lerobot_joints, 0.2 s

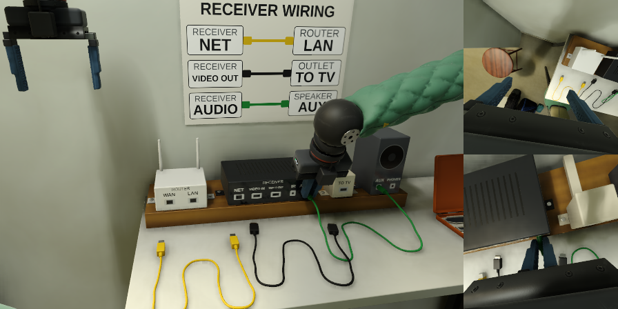R joints 115 29 -111 124 -102 74 -79, 659 2 873, 42 -3 -91, -7 -100 0, 10. L joints 146 63 -126 99 115 -101 31, 685 495 1129, 0 0 -100, 0 -100 0, 110. Torso joints 469. Camera 62 329 1213, 91 -21 -36, -23 -97 1
{"right_j1.pos": 115.3, "right_j2.pos": 28.8, "right_j3.pos": -110.7, "right_j4.pos": 124.4, "right_j5.pos": -102.2, "right_j6.pos": 74.4, "right_j7.pos": -78.9, "right_grip.pos": 9, "left_j1.pos": 146.0, "left_j2.pos": 63.3, "left_j3.pos": -126.4, "left_j4.pos": 99.4, "left_j5.pos": 114.5, "left_j6.pos": -101.3, "left_j7.pos": 30.9, "left_grip.pos": 100, "t1.pos": 468.7}

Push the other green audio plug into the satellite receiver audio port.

{"right_j1.pos": 115.4, "right_j2.pos": 28.7, "right_j3.pos": -110.7, "right_j4.pos": 124.5, "right_j5.pos": -102.0, "right_j6.pos": 74.7, "right_j7.pos": -78.4, "right_grip.pos": 32, "left_j1.pos": 146.1, "left_j2.pos": 63.3, "left_j3.pos": -126.4, "left_j4.pos": 99.4, "left_j5.pos": 114.5, "left_j6.pos": -101.3, "left_j7.pos": 30.9, "left_grip.pos": 100, "t1.pos": 468.8}
